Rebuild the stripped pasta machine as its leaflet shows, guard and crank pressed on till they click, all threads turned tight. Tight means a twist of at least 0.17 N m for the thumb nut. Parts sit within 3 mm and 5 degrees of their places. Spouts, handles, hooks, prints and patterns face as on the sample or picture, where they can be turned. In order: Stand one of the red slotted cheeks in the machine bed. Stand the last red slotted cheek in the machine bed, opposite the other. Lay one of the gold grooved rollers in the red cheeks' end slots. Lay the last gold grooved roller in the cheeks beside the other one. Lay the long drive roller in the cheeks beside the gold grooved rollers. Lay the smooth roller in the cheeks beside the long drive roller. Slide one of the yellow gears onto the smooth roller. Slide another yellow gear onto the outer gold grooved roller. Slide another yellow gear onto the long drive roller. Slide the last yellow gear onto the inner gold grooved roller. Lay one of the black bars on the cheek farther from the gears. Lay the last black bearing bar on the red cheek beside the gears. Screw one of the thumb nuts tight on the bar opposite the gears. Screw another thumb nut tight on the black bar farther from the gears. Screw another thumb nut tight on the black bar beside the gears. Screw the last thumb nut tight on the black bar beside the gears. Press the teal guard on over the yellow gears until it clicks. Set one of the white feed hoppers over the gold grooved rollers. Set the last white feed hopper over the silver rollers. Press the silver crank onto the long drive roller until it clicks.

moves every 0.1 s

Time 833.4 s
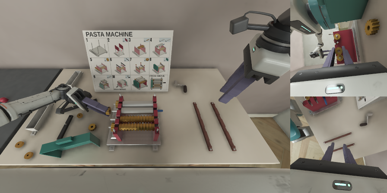C553 R568570306500600500547500588037e628510262 L461598306591500458500600500029e382562270 E500553

hold
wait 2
L504500500
L508499499
L510499499500500499500
L511500500
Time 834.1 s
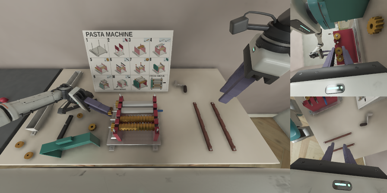C553 R568570306501600500547500588037e628510262 L464598306591500458500600500029e382562271 E500553

L513500500
L515500500
L514500500
L512500500
hold
